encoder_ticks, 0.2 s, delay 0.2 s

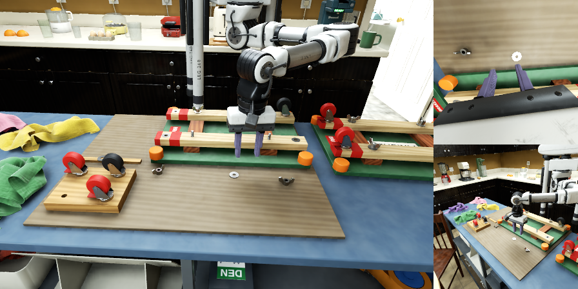R joints -39 95 92 107 86 87 -61, 710 -120 885, 0 0 -100, -11 -99 0, 41. Torso joints 617. Base. Camera 1240 -329 1263, -82 19 -54, 22 98 2
1604,3123,3091,3263,3027,3041,1352,41,617,0,0,2048

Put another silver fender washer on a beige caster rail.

1657,3082,3129,3240,3076,3014,1320,41,618,0,0,2048
